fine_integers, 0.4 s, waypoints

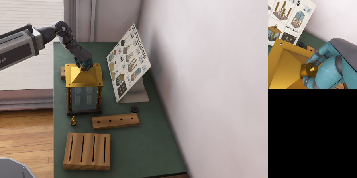R 615 137 1042, 2 0 -100, 85 -52 2, 24, tips 14 26 122, 24 65 123, 6 65 124, -8 29 64, -17 31 57. Base. Camera 309 -893 1906, 38 64 -67, 91 -39 15
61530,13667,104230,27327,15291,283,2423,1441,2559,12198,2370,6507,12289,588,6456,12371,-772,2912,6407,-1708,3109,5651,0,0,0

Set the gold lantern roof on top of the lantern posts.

61479,13679,103749,27289,15378,285,976,1666,5550,11003,2141,5102,11918,543,4739,11622,-795,2940,6281,-1605,3047,5829,18,-45,0
